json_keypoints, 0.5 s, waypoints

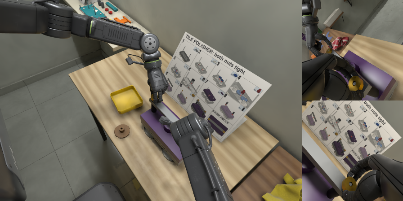R 500 -98 171, -1 0 -100, 98 18 -1, 24, tips 13 22 104, 20 58 105, 6 58 105, -8 35 48, -18 34 43. L 501 115 169, 1 1 -100, 27 96 1, 24, tips 13 -21 104, 20 -58 105, 5 -57 105, -8 -34 48, -18 -34 43. Base. Camera 213 -239 724, 38 49 -79, 80 -60 0
{"right": {"points": [501.3, -97.9, 290.9, 478.0, -101.8, 171.2, 521.2, -93.7, 170.6], "thumb": [12.8, 21.6, 104.0], "index": [20.3, 57.9, 105.0], "middle": [5.5, 58.5, 105.0], "ring": [-8.3, 34.6, 48.1], "little": [-17.9, 33.9, 43.4]}, "left": {"points": [499.9, 113.3, 289.2, 506.8, 135.8, 169.6, 495.2, 93.8, 168.9], "thumb": [13.1, -21.1, 104.0], "index": [20.1, -57.5, 104.9], "middle": [5.3, -57.1, 104.6], "ring": [-7.9, -34.2, 48.0], "little": [-17.8, -34.0, 43.5]}, "base": [0.0, 0.0, 0.000]}

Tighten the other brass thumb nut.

{"right": {"points": [500.1, -98.1, 291.5, 487.6, -96.1, 171.5, 513.7, -99.6, 171.6], "thumb": [16.7, 51.2, 92.2], "index": [18.0, 41.2, 99.9], "middle": [4.4, 42.4, 98.7], "ring": [-8.3, 36.0, 47.7], "little": [-17.6, 34.0, 43.3]}, "left": {"points": [501.7, 113.8, 291.2, 509.0, 125.0, 171.2, 494.2, 102.9, 171.2], "thumb": [13.5, -45.3, 95.4], "index": [18.3, -43.9, 100.8], "middle": [4.8, -45.4, 100.4], "ring": [-8.7, -36.3, 47.6], "little": [-17.5, -34.0, 43.3]}, "base": [-0.1, 0.1, 0.000]}
